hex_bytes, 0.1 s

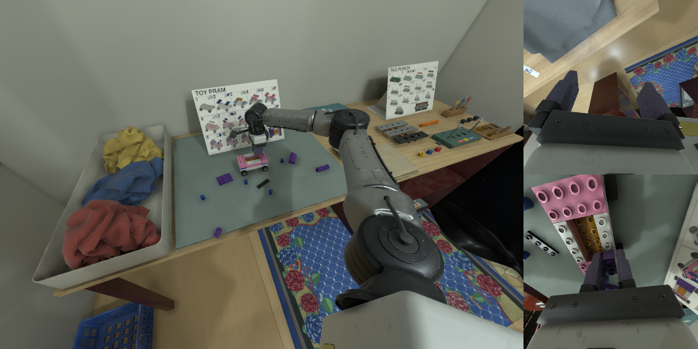R -20 508 624, 0 100 0, -30 0 95, 20. L -354 286 -420, 0 100 0, 36 0 93, 94. Head -69 47. Camera 593, 0 73 68, 100 0 0

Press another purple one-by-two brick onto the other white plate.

8008017D3800800800AFB800800800800800800000800800
